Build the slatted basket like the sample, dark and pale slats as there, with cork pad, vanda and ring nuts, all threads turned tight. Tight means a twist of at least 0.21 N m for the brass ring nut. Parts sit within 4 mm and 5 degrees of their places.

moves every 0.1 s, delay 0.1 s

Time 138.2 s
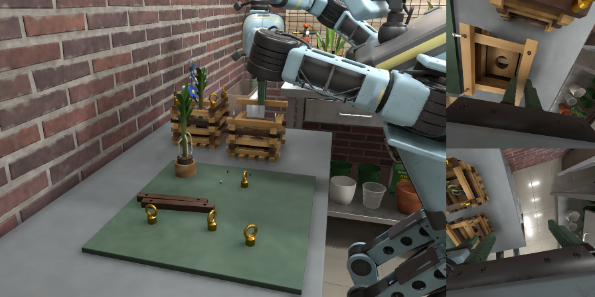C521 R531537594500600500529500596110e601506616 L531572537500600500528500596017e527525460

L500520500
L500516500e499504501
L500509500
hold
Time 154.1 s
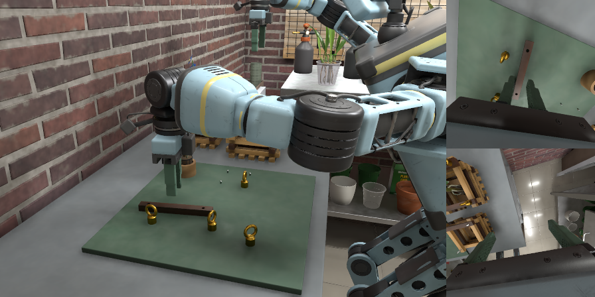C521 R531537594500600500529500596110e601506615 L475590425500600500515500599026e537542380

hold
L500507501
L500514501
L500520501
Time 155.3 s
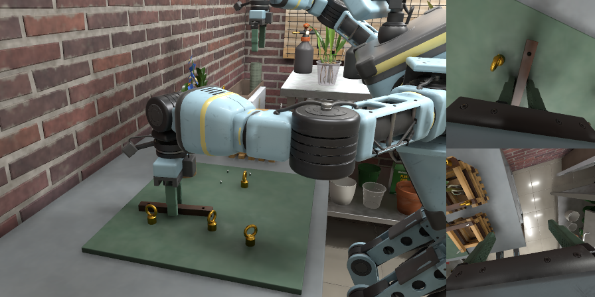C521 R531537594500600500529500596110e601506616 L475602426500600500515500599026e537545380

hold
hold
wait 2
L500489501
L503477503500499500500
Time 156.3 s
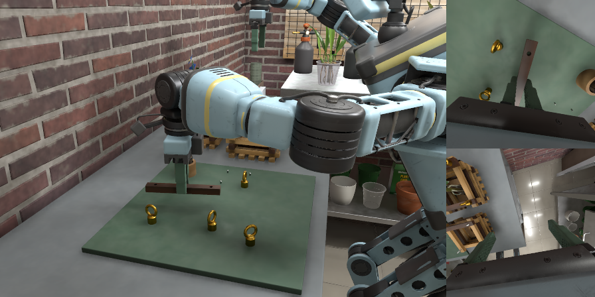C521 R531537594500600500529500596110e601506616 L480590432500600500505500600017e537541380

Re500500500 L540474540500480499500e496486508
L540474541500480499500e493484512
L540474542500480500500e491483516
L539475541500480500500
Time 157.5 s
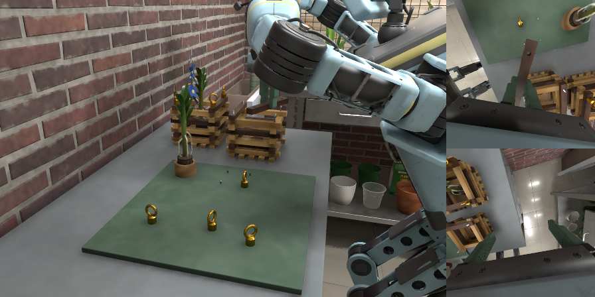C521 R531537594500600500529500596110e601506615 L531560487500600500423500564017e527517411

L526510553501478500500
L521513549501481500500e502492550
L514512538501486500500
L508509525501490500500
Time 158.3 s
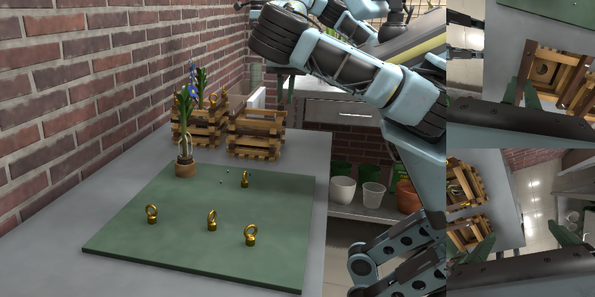C521 R531537594500600500529500596110e601506616 L545566517500600500404500529017e527512442

hold
L495502501
L491504502
L490505503
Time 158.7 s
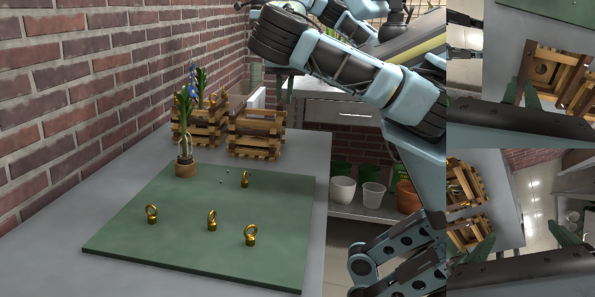C521 R531537594500600500529500596110e601506616 L544566517500600500404500529017e527512442

L491505503
L495506502
L498506501
L499505499
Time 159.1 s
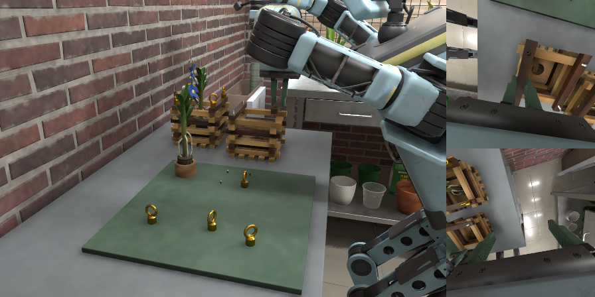C521 R531537594500600500529500596110e601506616 L541569518500600500404500529017e526514442

hold
L501501499
L502501500
L501501501
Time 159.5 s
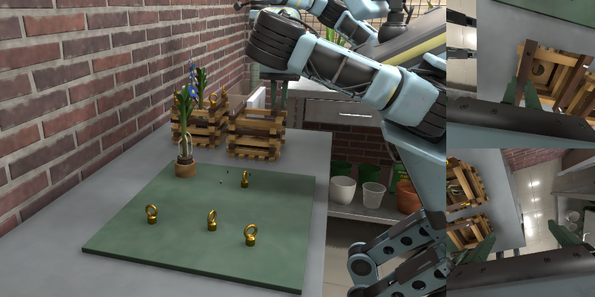C521 R531537594500600500529500596110e601506616 L541570518500600500404500529017e525515442

L500502502
L498502501
L498502500
L499502499
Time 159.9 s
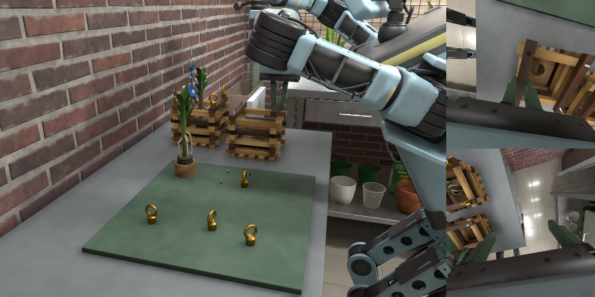C521 R531537594500600500529500596110e601506616 L541571518500600500404500529017e525515442

L500502499
hold
hold
hold
L500506500
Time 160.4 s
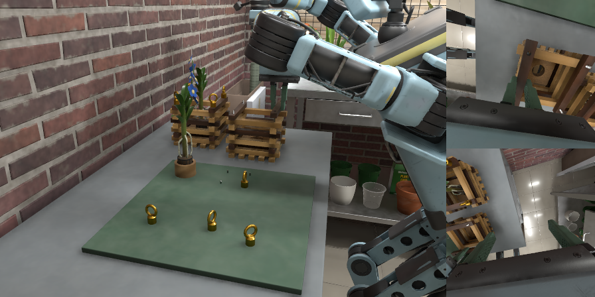C521 R531537594500600500529500596110e601506616 L541572518500600500404500529017e525516442

L500511500
L501511500
L501509500
L500505500
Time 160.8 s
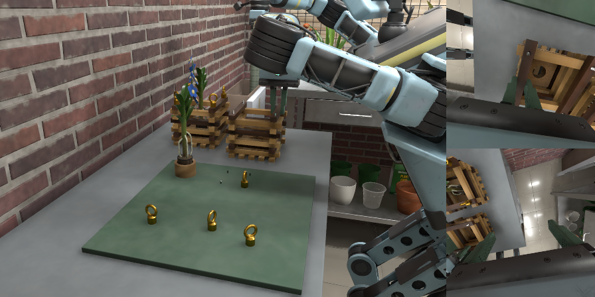C521 R531537594500600500529500596110e601506616 L541575518500600500404500529017e525518442

hold
hold
L499503500500499500512
hold
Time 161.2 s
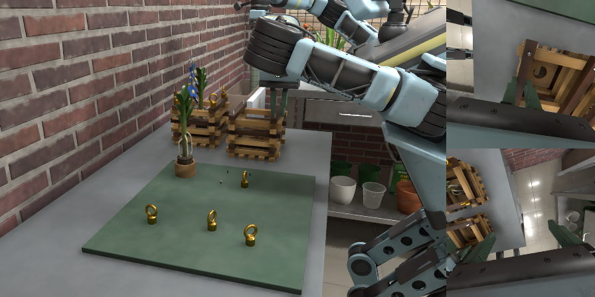C521 R531537594500600500529500596110e601506616 L541576518500600500404500529017e524518442

hold
L500500500
L501497500
L500489500
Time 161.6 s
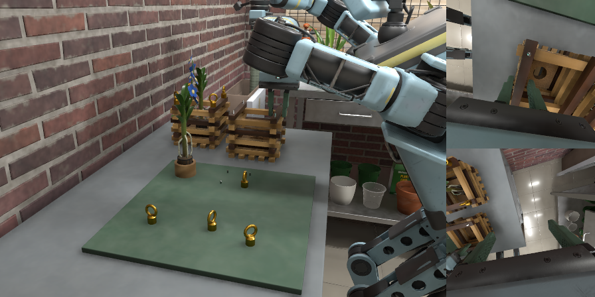C521 R531537594500600500529500596110e601506616 L541576518500600500404500528029e524518442

L498480496
L492475481e503488481
L485476464e502490463
L480479452e503493451
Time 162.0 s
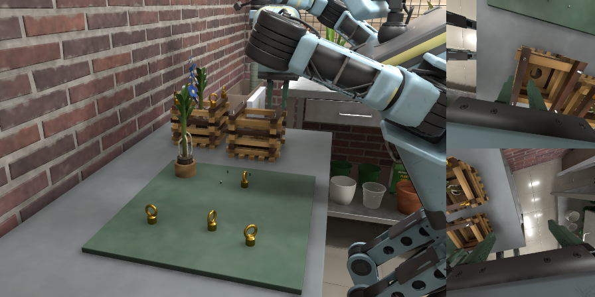C521 R531538595500600499529500596110e601506616 L538568512500600500404500528029e525515438

L478482448
L478487446
L477494446
L477504446
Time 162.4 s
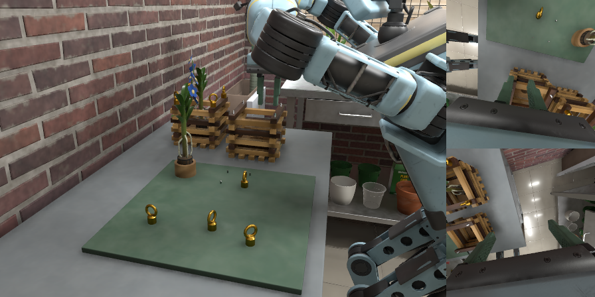C521 R531537594500600500529500596110e601506616 L529561490500600501404500528029e527514415

L477512446e513517451
L478521449e515519454
L479528451e516523458
L480533453e517526461
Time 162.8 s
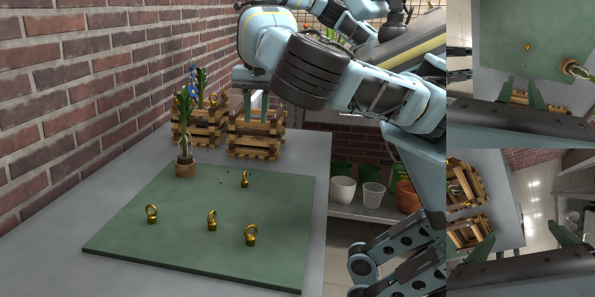C521 R531537594500600500529500596110e601506616 L519568467500600501404500528029e532522394

L481534456e518524466
L483535460e518521471
L485535465e516519477
L491530478
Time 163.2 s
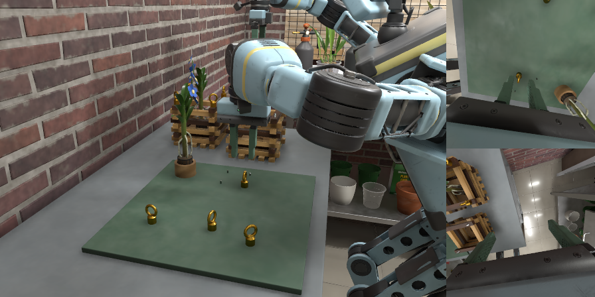C521 R531537594500600500529500596110e601506615 L511583448500600501404500528029e540533378

L496523491
L499512499
hold
L500500500
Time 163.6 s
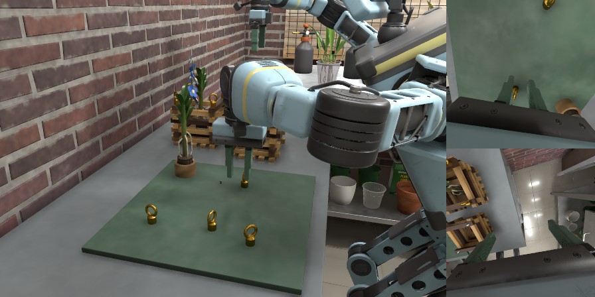C521 R531537594500600500529500596110e601506615 L509591444500600500404500528029e543537374

hold
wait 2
L503503508
L506507516
L508510522
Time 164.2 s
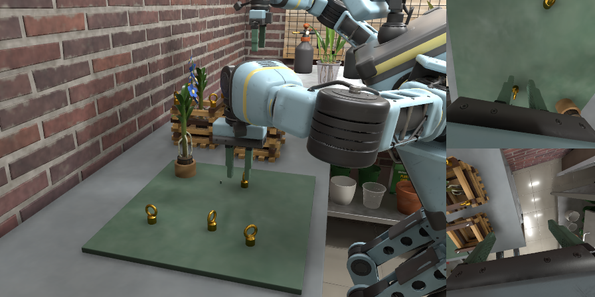C521 R531537594500600500529500596110e601506615 L510591445500600500404500528029e542537375

L508511523
L507513518
L504513511
L502509504
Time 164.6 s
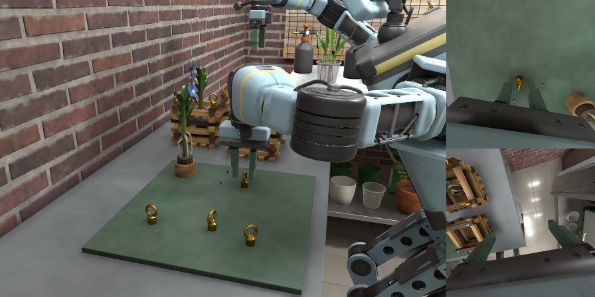C521 R531537594500600500529500596110e601506615 L513596453500600500404500528029e537538381

hold
L500500500
L500499500500500500471
hold
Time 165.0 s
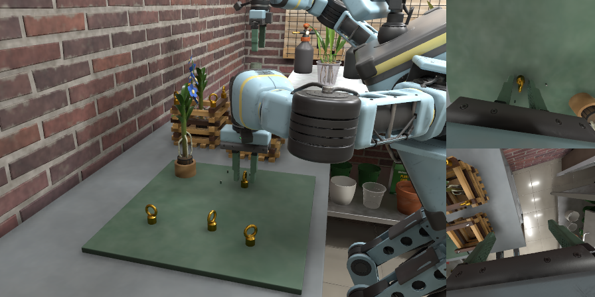C521 R531537594500600500529500596110e601506615 L513599455500600500404500528029e536539381

L500500500
hold
hold
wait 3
L500491500e500493500
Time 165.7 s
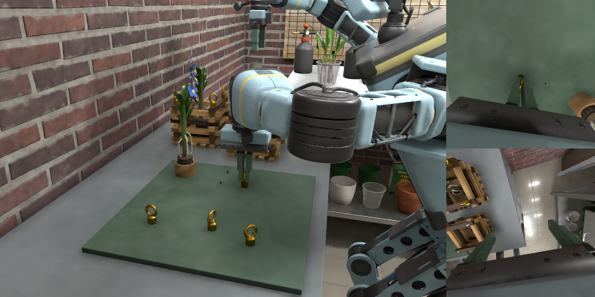C521 R531537594500600500529500596110e601506615 L513598455500600500404500528005e536539381

L501479502500498500500e500488503
L504468511500488500500e496484509
L508462521500476500500e491481518
L511458530500465500500e488476526
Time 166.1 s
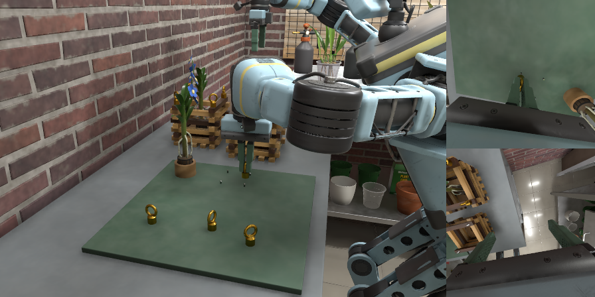C521 R531538594501600500529500596110e602506616 L514591457500600500402500521005e536535383

L514459536500458500500e487473532
L514462539500455500500e488471536
L511465541500455500500e490471539
L507471543500454500500e492473541
